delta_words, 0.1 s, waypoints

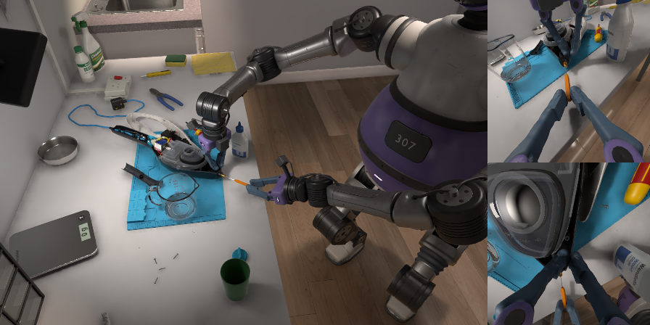R -90 756 789, -1 100 0, 75 1 66, 2. L 18 770 707, -81 39 44, 47 0 88, 7. Camera 800, -1 69 72, 100 1 0

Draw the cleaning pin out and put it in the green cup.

R right 1 up 1 tipaway 0 open 14 L right 14 up 1 near 8 tipaway 0 close 6
